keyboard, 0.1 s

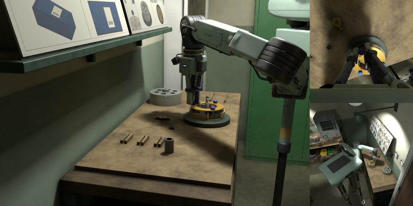R 127 299 1120, 0 100 0, 68 0 73, 14. Camera 1244, 0 27 96, 100 1 0

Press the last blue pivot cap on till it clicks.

> x4
